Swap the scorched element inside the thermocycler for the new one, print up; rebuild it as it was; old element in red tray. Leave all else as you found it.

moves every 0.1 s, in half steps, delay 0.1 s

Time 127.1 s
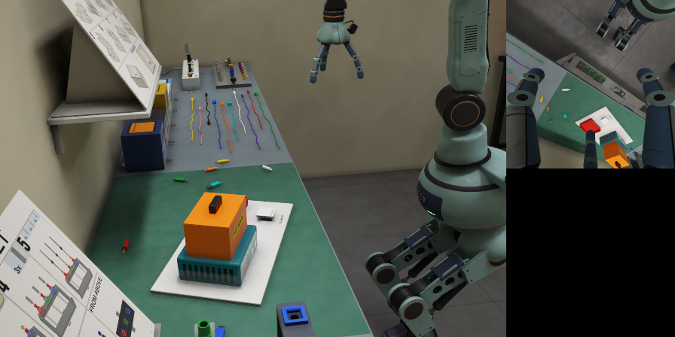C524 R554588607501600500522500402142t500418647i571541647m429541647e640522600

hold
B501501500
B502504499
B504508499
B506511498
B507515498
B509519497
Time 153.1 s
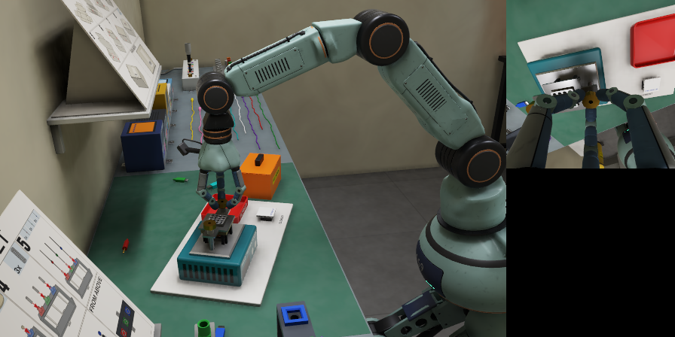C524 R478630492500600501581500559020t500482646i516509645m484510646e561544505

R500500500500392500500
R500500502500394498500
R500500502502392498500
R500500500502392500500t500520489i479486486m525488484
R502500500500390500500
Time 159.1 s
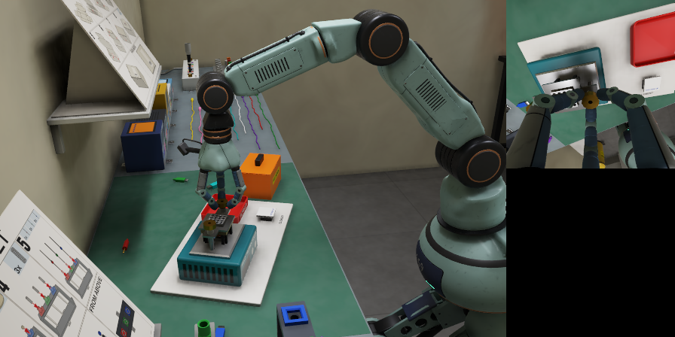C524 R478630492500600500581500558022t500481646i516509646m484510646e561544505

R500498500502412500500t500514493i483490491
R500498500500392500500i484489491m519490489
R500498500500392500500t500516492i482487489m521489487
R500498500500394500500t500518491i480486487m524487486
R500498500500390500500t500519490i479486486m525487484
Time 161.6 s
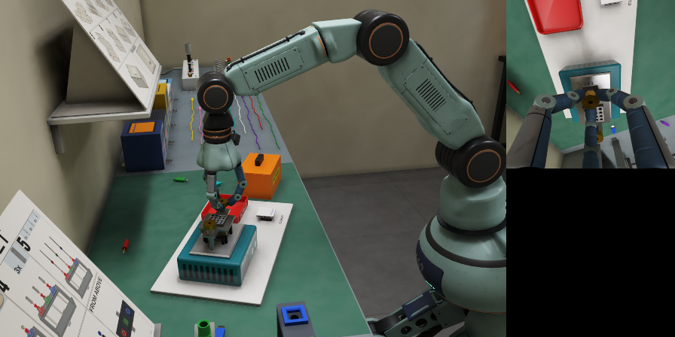C524 R478629492500600500572500430020t500482646i516509646m485509646e561544505

R500498500500432500500t500505498i494496497m506496497
R500498502500472500500t500499500i501500500m499501500
Rt500497500i503501500m498502500
R500498500500506500500t500495500i504502500m497503500
R500500500500546500500t500494500i505503500m496503500
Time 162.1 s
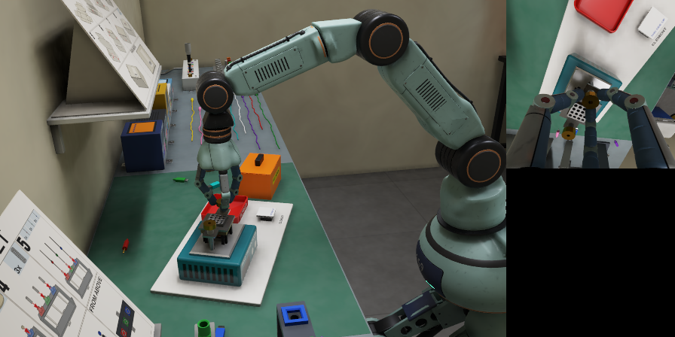C524 R478629492500600500597500475025t500480646i517510646m482511646e561544505

R500500500500588502500m496502500
R500502500500604500500
R500500498500608500500
R500500500500610500500
R500500500498608500500
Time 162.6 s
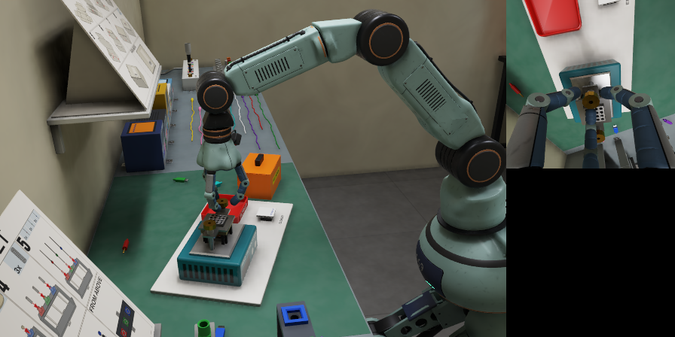C524 R478629492500600501553500415035t500474646i522513646m478513646e561544505

R500500500498610502500
R500500500500608500500
R500500500500608500500
R500500500500610500500
R500500500500610500500
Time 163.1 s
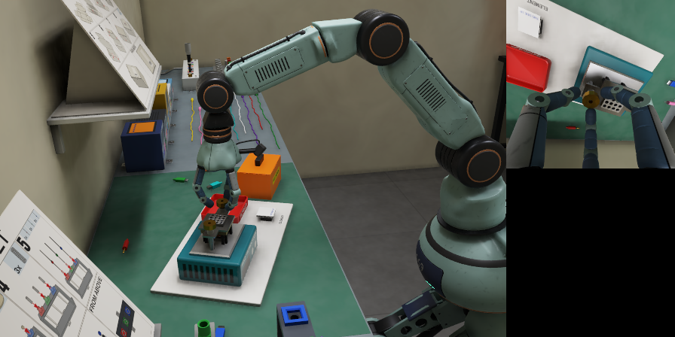C524 R478629492500600500454500411036t500474646i522513646m478513646e561544505

R500500500500608502500
R500500500498608502500
R500500500498610500500
R500500500500608500500
R500500500500608500500
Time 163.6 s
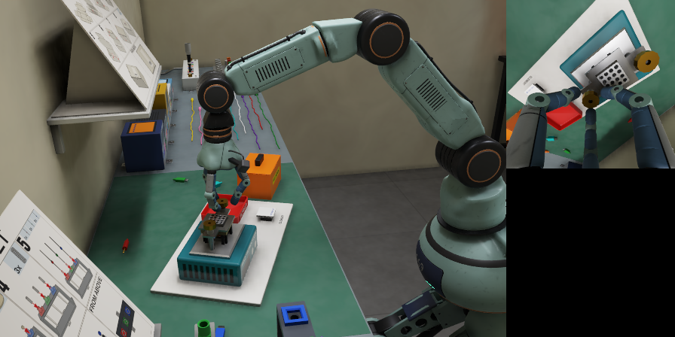C524 R478629492500600500400500495036t500474646i522513646m478513646e561544505

R500500500498608502500
R500500500500608502500
R500500500500610500500
R500500500498608500500
R500500502498608500500
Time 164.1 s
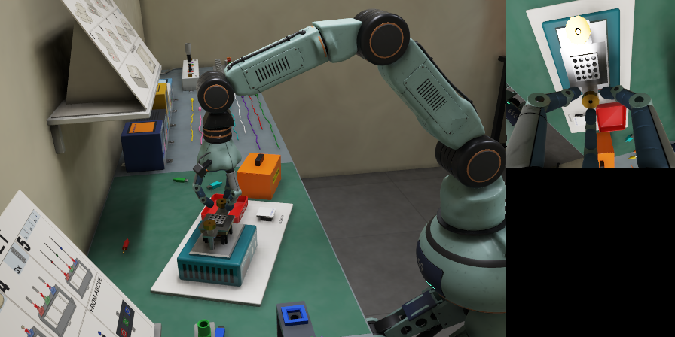C524 R478629492500600501445500584036t500474646i522513646m478513646e561544505

R500500500500608500500
R500500498500610500500
R500500500500608502500t500505500i496498500m504497500
R500500500500610502500t500501500i498499500m502498500
R500500500500602500500t500507497i490494496m510494496
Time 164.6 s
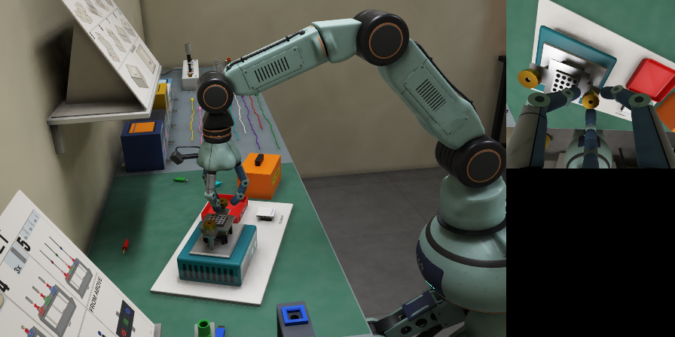C524 R478629492500600500544500590034t500475646i522513646m478513646e561544505

R500500500500562500500t500504500i497498500m504498500
R500500500500522500500t500503501
Rt500498501m500499500
Rt500505497i490495495m510493494
R500502500500492500500t500513492i481489488m519488488
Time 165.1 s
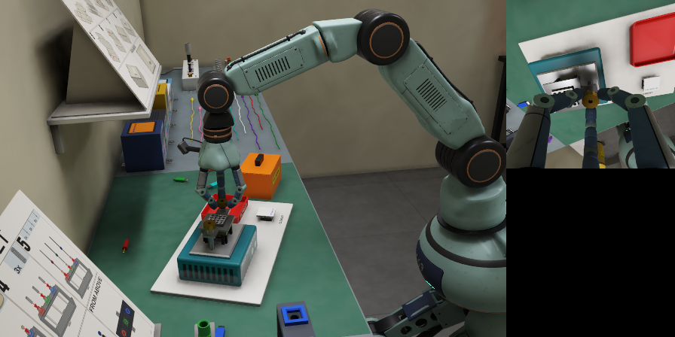C524 R478629492500600500581500558025t500479646i518510646m482511646e561544505

R500500500500454500500t500511495i484491491m516490491
R500498500500412500500i486492493m514492493
R500498500500394500500i486491493m516492492
R500498500500394500500t500512495i484489491m519492490
R500498500502392500500t500514493i482488488m521491488
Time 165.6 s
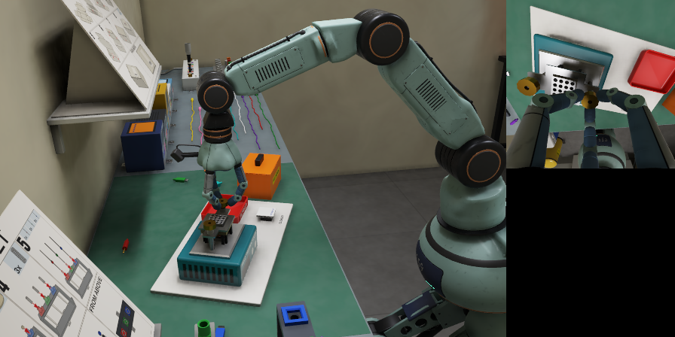C524 R478629492500600500538500592021t500480645i515510645m483508645e561543505

R500498498502392500500t500515492i481488487m522490487
R500498498500392498500
R500498500500392498500i481487487
R500498500500392500500t500514493
R502498500500390500500
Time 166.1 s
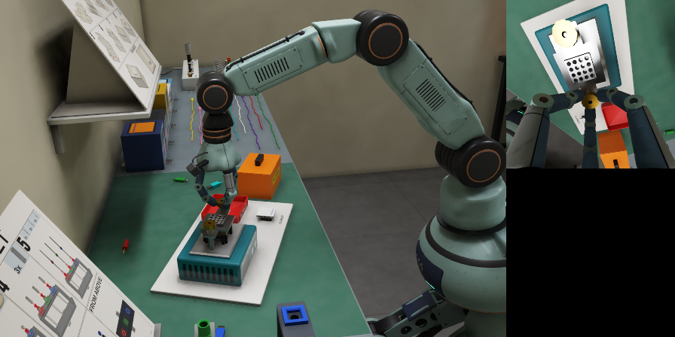C524 R478629492500600500441500581020t500481644i515509645m484508645e561544505

R502498500500390500500
R502498500500390500500
R502498500502394500500
R502498500502392500500
R502498500500392498500
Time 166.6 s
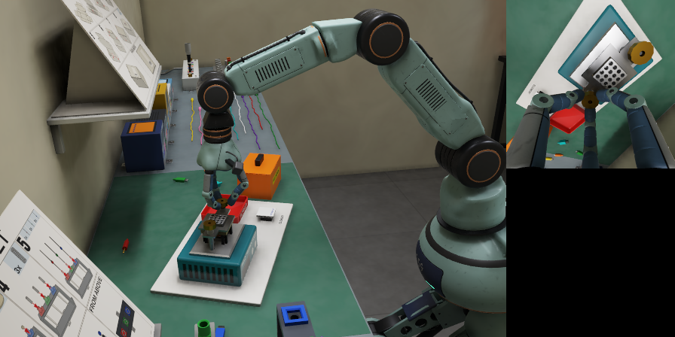C524 R478629491500600500400500490020t500481644i515509645m484508645e561543505

R500498502500390498500m522491487
R500498502502390500500
R502498502502394500500
R500498502500392500500
R500498502500392500500
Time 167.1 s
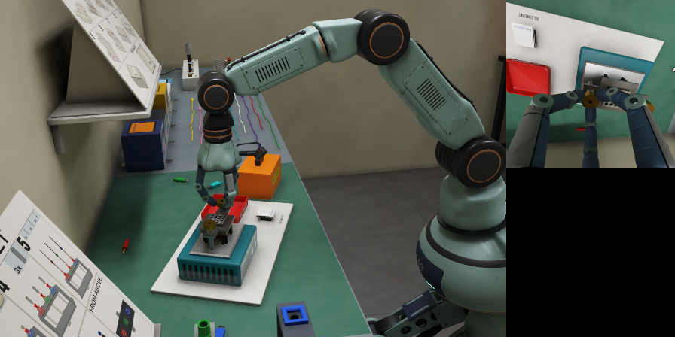C524 R478629491500600500458500409020t500481644i515509645m485509645e561543505

R500498502502390500500
R500498502502390500500
R500498502500390500500
R500498502500392500500
R500498502502392500500
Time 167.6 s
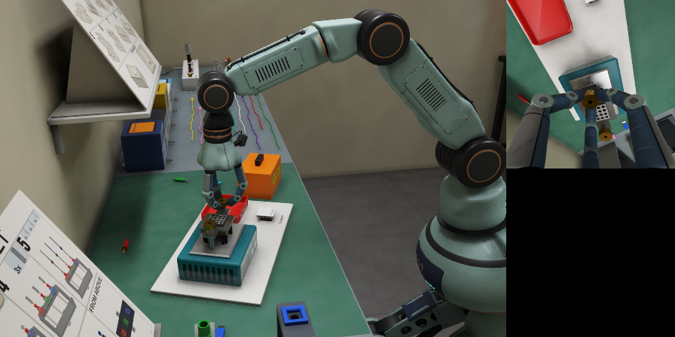C524 R478629492500600500557500417020t500481644i516509645m485509645e561543505

R500498502502398500500t500511495i485490491m517492491
R500498502500434500500t500504499i495496498m506497498
R498498500500472500500t500499500i501500500m499501500
Rt500497500i503501500m498502500
R500500500500506500500
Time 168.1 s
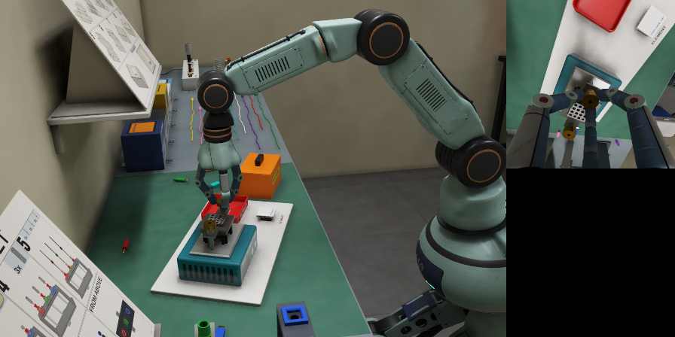C524 R478629492500600500597500475023t500480645i516510645m483510646e561544505

R500500502500546500500
R500500500500588500500t500501500
R500500500500608500500
R500500500500610500500t500501500i501501500m499500500
R500500500500610502500t500498501i502502501m497501501
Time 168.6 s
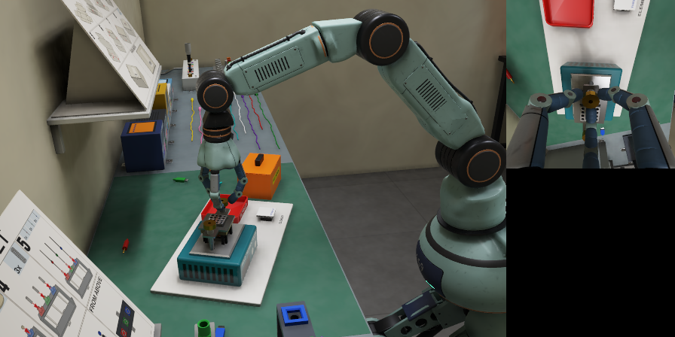C524 R478629492500600500569500428026t500479645i519510645m482512645e561544505

R500502500500610502500
R500500500498608500500t500497501i502502501m497501501
R500500500498608500500t500497501i502501501
R500500500500610500500t500497501i502501501
R500500500500608500500
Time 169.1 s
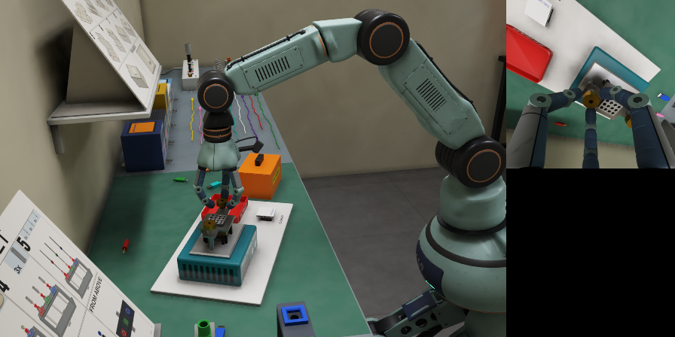C524 R478629492500600500473500404032t500476646i521512646m479512646e561543505

R500500500500610500500m499500500
R500500500498610500500
R500500500498608502500
R500500500500610502500
R500500500500610500500
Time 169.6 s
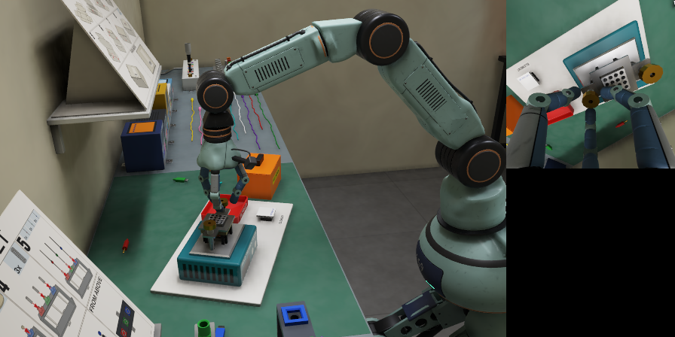C524 R478629492500600500403500474035t500474646i522513647m478513646e561543505

R500500500500608500500
R500500500500610500500
R500500500498610502500
R500500500498610502500
R500500500500610500500
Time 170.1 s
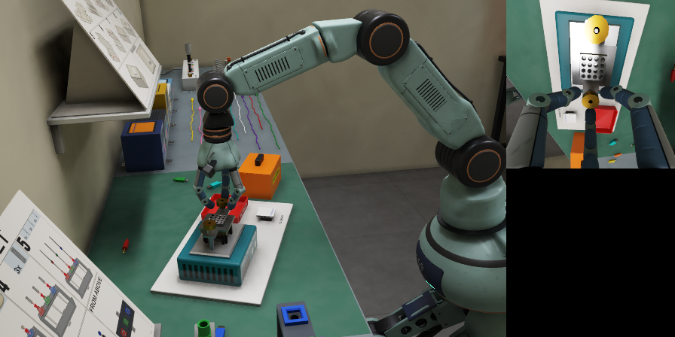C524 R478629492500600500429500570035t500474646i522513647m478513646e561543505

R500500500500610500500
R500500500500608500500
R500500500500610500500
R500500500500608502500t500505500i496497500m504498500
R500500500500608502500
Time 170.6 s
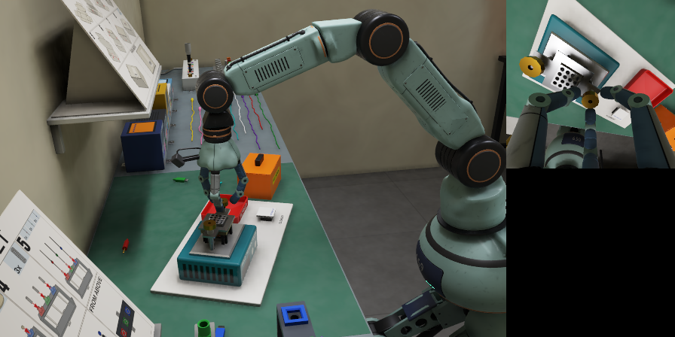C524 R478629492500600501525499597035t500474646i522513647m478513646e561544505

R500500500500602500500t500505500i495497500
R500500500500564500500t500505500i495497500m504498500
Rt500505500i496498500m504498500
Rt500499500i499500500m501499500
R500500500500500500500t500507496i490495494m509495495
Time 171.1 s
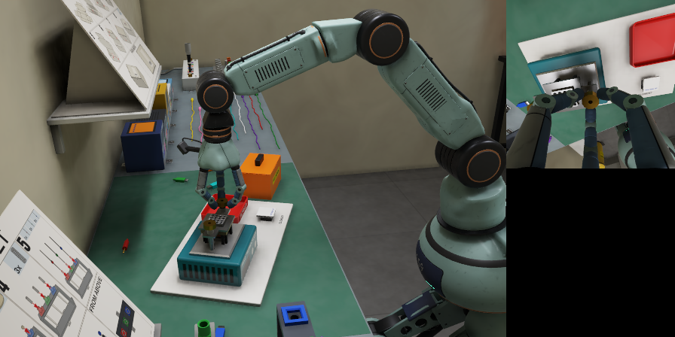C524 R478629492500600501581500558024t500480647i517509647m482511647e561544505

Rt500515492i480489488m518489489
R500500500500492500500t500518491i477488486m521488487
R500498500500454500500t500514494i482490490m516490491
R500498500500414500500
R500498500500396500500i484490491m517491491
